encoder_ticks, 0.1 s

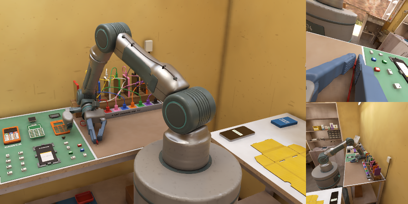R joints -37 61 89 22 96 10, 282 309 19, -90 -22 -37, -25 97 3, 5. Torso joints 171. Base. Camera -764 212 622, 91 -11 -39, -11 -99 3
1622,2740,3062,2298,3136,2156,5,171,0,0,2048

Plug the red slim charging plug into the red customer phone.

1621,2737,3063,2298,3138,2157,0,171,0,0,2048
